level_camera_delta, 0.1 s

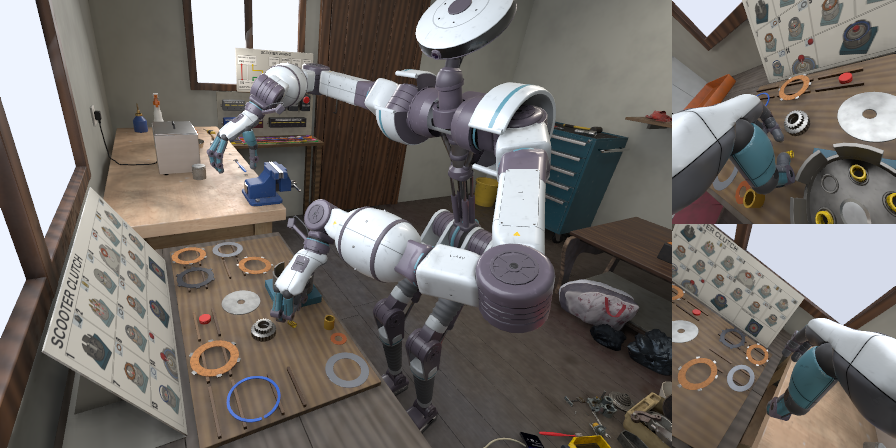R -290 361 1119, 0 100 -1, -85 0 -53, 86, tips 22 5 153, 30 111 155, 6 112 154. L -64 601 709, 0 100 0, 44 0 90, 11, tips 24 -36 133, 26 -80 135, 9 -54 93. Base. Camera 647, 3 44 90, 100 -8 0

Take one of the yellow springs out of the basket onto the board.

R500500500500500500501t500500500i500500500m500500500 L501504500500500500499t500500500i500501500m499500500 B500500500
